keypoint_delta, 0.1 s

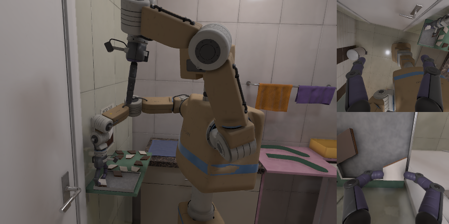R -308 580 929, 1 100 0, -8 0 -100, 42, tips 0 -27 131, 0 31 131. L -111 91 608, -15 99 -2, -17 0 99, 126, tips 0 75 146, 0 -74 147. Base. Camera 604, 1 22 98, 100 -4 0

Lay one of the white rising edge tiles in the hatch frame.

R499502498500500496500500505t500500500i500500500 L500500500500500500500500500 B500500500
